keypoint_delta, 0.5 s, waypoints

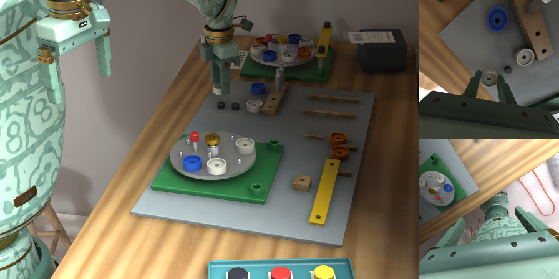R -234 500 1051, 0 100 0, -57 0 -82, 110. L 0 739 1508, 0 100 0, 43 0 -90, 36. Base. Camera 794, -2 51 86, 100 4 0

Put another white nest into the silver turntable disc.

R501500499 L487468391495500509504500491 B500500500
